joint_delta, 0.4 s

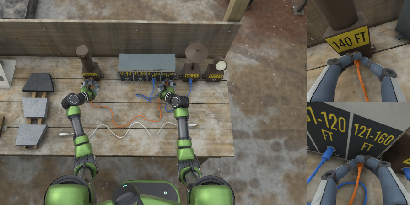R joints -5 16 84 38 -62 47, 746 -119 48, 86 -1 -51, 18 -93 33, 5, tips 0 -12 144, 12 1 142, -12 19 147. L joints 19 21 78 50 -77 26, 746 320 47, 86 0 -50, -19 -93 -32, 6, tips 0 13 144, 12 -1 142, -12 -18 147. Torso joints 568. Base. Camera 64 -35 1485, 36 -1 -93, 0 -100 1

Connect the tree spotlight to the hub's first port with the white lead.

R491476565463489562518t500492501i500518505m500502499 L498464585478498566517t500508502i500483504m500498500 B500500500
